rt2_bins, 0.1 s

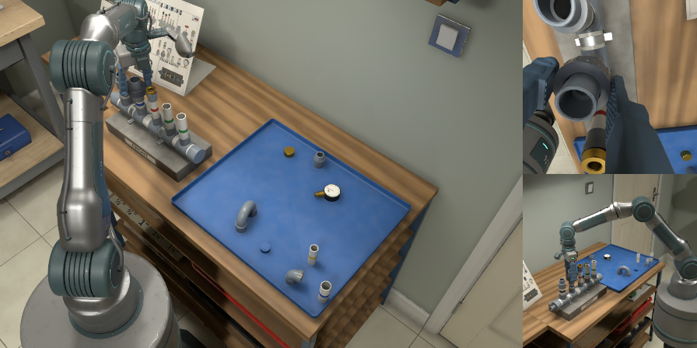R 526 394 191, -1 1 -100, 89 -45 -1, 55. Base. Camera -138 -607 1209, 48 40 -78, 65 -76 1

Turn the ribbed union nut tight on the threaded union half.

0 128 127 128 127 129 123 113 128 128 128
